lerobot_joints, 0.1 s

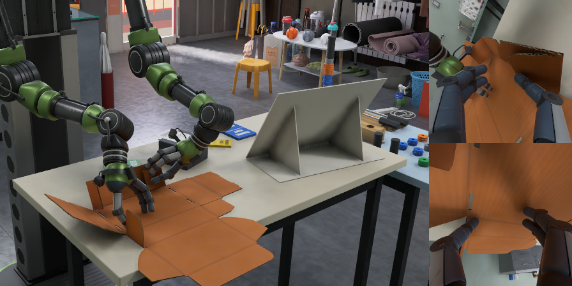R joints -22 9 76 -39 -64 -76, 594 -63 822, 34 24 -91, -47 88 5, 76, tips 0 -47 145, 12 46 147, -12 46 147. L joints 0 16 66 23 -104 -82, 487 57 865, -16 -89 -43, -38 46 -80, 46, tips 0 33 146, 12 -31 146, -12 -30 146. Torso joints 714. Base. Camera 1690 -741 1555, -71 60 -38, 63 77 3
{"right_j1.pos": -22.3, "right_j2.pos": 9.4, "right_j3.pos": 76.2, "right_j4.pos": -39.2, "right_j5.pos": -64.2, "right_j6.pos": -75.6, "right_grip.pos": 60, "right_thumb_x.pos": 0.0, "right_thumb_y.pos": -47.0, "right_thumb_z.pos": 145.5, "right_index_x.pos": 11.5, "right_index_y.pos": 46.0, "right_index_z.pos": 146.7, "right_middle_x.pos": -11.5, "right_middle_y.pos": 46.0, "right_middle_z.pos": 146.6, "left_j1.pos": 0.2, "left_j2.pos": 15.8, "left_j3.pos": 65.5, "left_j4.pos": 23.3, "left_j5.pos": -104.1, "left_j6.pos": -82.1, "left_grip.pos": 36, "left_thumb_x.pos": 0.0, "left_thumb_y.pos": 32.6, "left_thumb_z.pos": 145.9, "left_index_x.pos": 11.5, "left_index_y.pos": -30.6, "left_index_z.pos": 146.2, "left_middle_x.pos": -11.5, "left_middle_y.pos": -30.1, "left_middle_z.pos": 146.3, "t1.pos": 714.2, "forward.pos": 0.0, "left.pos": 0.0, "turn_left.pos": 0.0}

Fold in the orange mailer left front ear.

{"right_j1.pos": -22.5, "right_j2.pos": 9.8, "right_j3.pos": 74.1, "right_j4.pos": -40.0, "right_j5.pos": -63.4, "right_j6.pos": -74.3, "right_grip.pos": 62, "right_thumb_x.pos": 0.0, "right_thumb_y.pos": -48.2, "right_thumb_z.pos": 145.5, "right_index_x.pos": 11.5, "right_index_y.pos": 47.9, "right_index_z.pos": 147.7, "right_middle_x.pos": -11.5, "right_middle_y.pos": 46.3, "right_middle_z.pos": 146.6, "left_j1.pos": 0.6, "left_j2.pos": 16.7, "left_j3.pos": 64.6, "left_j4.pos": 23.2, "left_j5.pos": -104.3, "left_j6.pos": -82.5, "left_grip.pos": 37, "left_thumb_x.pos": 0.0, "left_thumb_y.pos": 32.9, "left_thumb_z.pos": 145.7, "left_index_x.pos": 11.5, "left_index_y.pos": -30.9, "left_index_z.pos": 146.3, "left_middle_x.pos": -11.5, "left_middle_y.pos": -30.4, "left_middle_z.pos": 146.4, "t1.pos": 713.5, "forward.pos": 0.0, "left.pos": 0.1, "turn_left.pos": 0.0}
